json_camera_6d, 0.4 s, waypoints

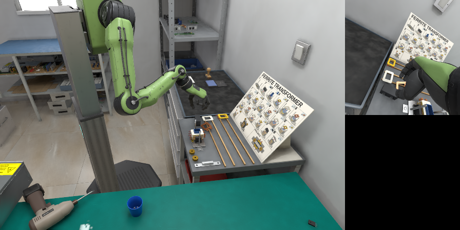R 133 -43 1107, 4 81 58, 100 2 -10, 34, tips 15 22 124, 23 72 125, 6 71 126, -10 41 66. Base. Camera 1519, -1 -84 -54
{"arm": {"position": [0.133, -0.043, 1.107], "rotation": [0.089, -0.584, 0.807, 0.995, 0.016, -0.098], "gripper": 0.034, "thumb": [0.015, 0.022, 0.124], "index": [0.023, 0.072, 0.125], "middle": [0.006, 0.071, 0.126], "ring": [-0.010, 0.041, 0.066]}, "base": [0.000, 0.000, 0.000]}

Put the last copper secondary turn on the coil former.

{"arm": {"position": [0.136, 0.013, 1.149], "rotation": [0.037, -0.628, 0.777, 0.999, -0.001, -0.049], "gripper": 0.035, "thumb": [0.015, 0.022, 0.124], "index": [0.023, 0.072, 0.125], "middle": [0.006, 0.071, 0.126], "ring": [-0.010, 0.041, 0.065]}, "base": [0.000, 0.000, 0.000]}
